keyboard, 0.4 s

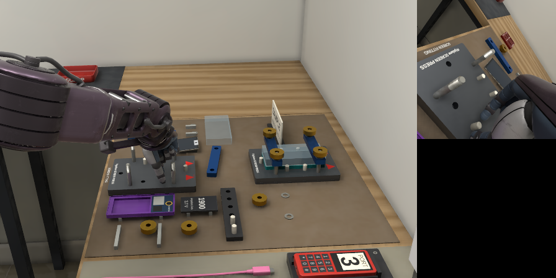R -101 506 796, 17 98 3, -13 -1 99, 8, tips 13 24 105, 13 54 106, 6 37 57, -8 35 51, -18 33 47. Base. Camera 537, -1 48 88, 100 2 0

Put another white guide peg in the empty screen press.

> d10 r42 s10 e3 x1 middle 0 0 1 ring 0 0 1 little 1 0 1
